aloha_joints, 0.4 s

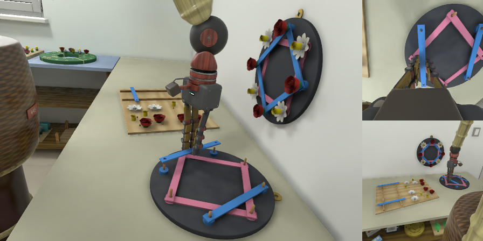R joints 14 41 30 75 0 34 -41, 654 -156 848, 0 0 -100, 44 -90 0, 17. Torso joints 313. Base. Camera 513 -656 1161, 18 89 -42, 98 -15 10
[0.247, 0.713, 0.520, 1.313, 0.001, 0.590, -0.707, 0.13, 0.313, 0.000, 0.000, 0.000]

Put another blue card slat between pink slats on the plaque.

[0.246, 0.724, 0.520, 1.307, -0.012, 0.591, -0.704, 0.09, 0.313, 0.000, 0.000, 0.000]
